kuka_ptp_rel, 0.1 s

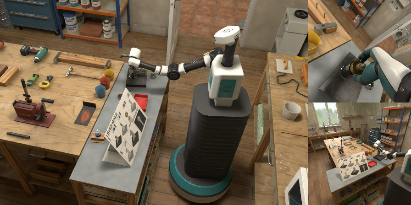R joints 55 5 54 -34 -98 70, 615 -377 135, -1 0 -100, 15 -99 0, 41, tips 15 19 124, 24 75 125, 6 75 125, -9 41 58, -21 40 53. Torso joints 371. Base. Camera 431 1444 1607, 0 -70 -72, -100 -3 2

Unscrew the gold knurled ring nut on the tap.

PTP_REL {A1 -2.75, A2 1.73, A3 5.84, A4 6.20, A5 2.40, A6 -10.08}
GRIP(26.1)
